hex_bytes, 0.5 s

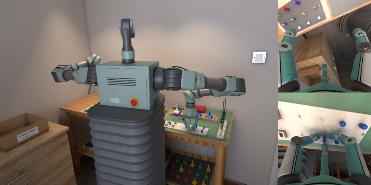R 314 620 1152, 0 100 0, 62 0 -78, 26, tips 0 -21 146, 18 10 146, -19 11 147. L -337 408 1424, 0 100 0, 93 0 -37, 142, tips 0 82 147, 71 -41 147, -71 -41 147. Base. Camera 1446, -1 30 96, 100 5 0

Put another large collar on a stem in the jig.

7FE7FF8007F97FB7FFE3E80084A8007B87DE8088557D67FF800800800800800800000800800800800800800800800800800800800
